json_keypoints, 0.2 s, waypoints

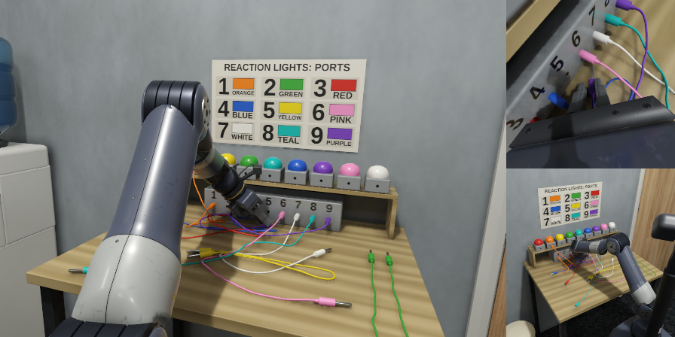R 702 0 841, 43 -53 -73, -71 -70 9, 19. Base. Camera -175 -219 1175, 94 28 -20, 29 -96 3
{"arm": {"points": [650.7, 63.5, 928.9, 716.0, 13.1, 839.7, 688.4, -13.8, 843.1]}, "base": [0.0, 0.0, 0.000]}

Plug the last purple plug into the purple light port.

{"arm": {"points": [650.2, 64.0, 925.1, 708.8, 7.1, 836.6, 694.5, -6.8, 838.4]}}
